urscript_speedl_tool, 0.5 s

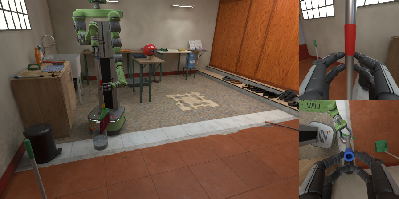R -494 251 1601, -1 100 -1, 20 0 -98, 18, tips 18 -17 147, 18 17 147, -18 7 143, -18 -6 143. L -474 561 1610, -78 0 -62, -62 0 78, 21, tips 18 18 147, 18 -19 146, -18 -18 147, -18 18 147. Base. Camera 1347, 1 39 92, 100 -2 0

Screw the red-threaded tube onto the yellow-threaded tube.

speedl(in_tool([0.000, 0.000, 0.000, 0.00, 0.00, 0.00]), a=5) # right
rq_move(250) # right
set_thumb([0.000, 0.000, 0.000]) # right
set_index([0.000, 0.000, 0.000]) # right
set_middle([0.000, 0.000, 0.000]) # right
set_ring([0.000, 0.000, 0.000]) # right
speedl(in_tool([0.000, 0.000, 0.000, 0.00, 0.00, 0.00]), a=5) # left
rq_move(255) # left
set_thumb([0.000, -0.027, -0.010]) # left
set_index([0.000, 0.033, -0.013]) # left
set_middle([0.000, 0.035, -0.015]) # left
set_ring([0.000, -0.032, -0.014]) # left
set_base([0.000, 0.000, 0.000])
